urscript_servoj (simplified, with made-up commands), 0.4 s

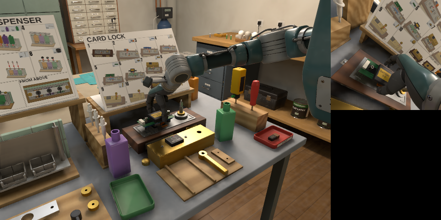R joints 72 9 -93 79 37 -69 77, 605 117 896, 0 0 -100, 100 8 0, 72, tips 15 3 125, 24 90 125, 6 90 125, -10 41 63, -22 40 57. Torso joints 753. Camera -84 472 1288, 78 -44 -44, -50 -87 -1
servoj([1.2637, 0.1607, -1.6303, 1.3821, 0.6518, -1.2027, 1.3429])
rq_move(63)
set_thumb([0.015, 0.003, 0.125])
set_index([0.024, 0.090, 0.125])
set_middle([0.006, 0.090, 0.125])
set_ring([-0.010, 0.041, 0.063])
set_little([-0.022, 0.040, 0.057])
set_torso([0.753])

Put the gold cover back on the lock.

servoj([1.2833, 0.1675, -1.6124, 1.4037, 0.6704, -1.2283, 1.3320])
set_ring([-0.010, 0.041, 0.064])
set_little([-0.021, 0.040, 0.059])
